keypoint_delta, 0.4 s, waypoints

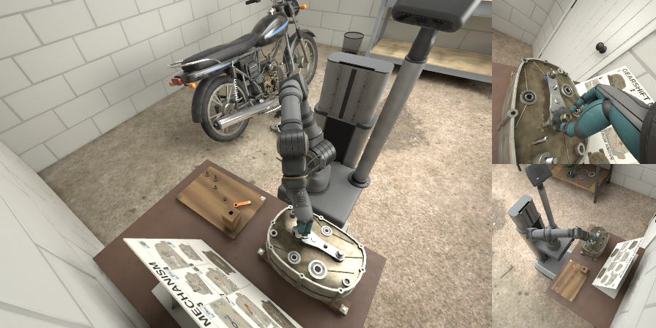R 112 554 289, 2 100 -5, 8 -6 -100, 14, tips 13 21 104, 13 58 105, 5 37 62. Base. Camera 695, -4 73 68, 100 6 0

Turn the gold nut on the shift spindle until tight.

R495504495487500488527501525t500505500i500495500m500500500 B500500500
